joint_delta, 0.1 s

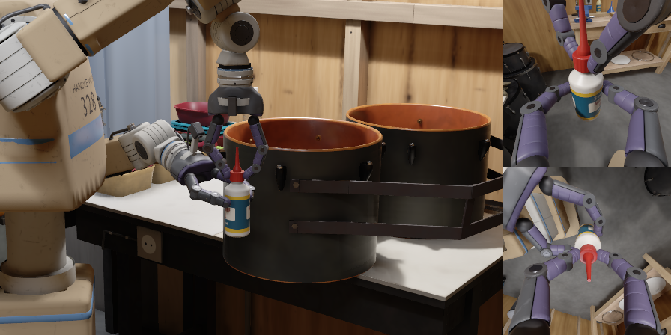R joints 125 -8 -112 94 -62 31 -151, 341 -26 270, 2 -2 -100, 96 -27 2, 17, tips 0 -16 145, 0 18 146. L joints -3 13 -30 128 -31 -36 113, 340 -24 222, 55 -79 -26, -82 -57 0, 35, tips 0 25 145, 0 -26 145. Torso joints 519. Camera 170 -1391 628, 14 96 -25, 99 -14 1

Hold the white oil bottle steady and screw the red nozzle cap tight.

R472505534485448482741485t500529483i500455471 L500500500499500500500485t500468485i500545475
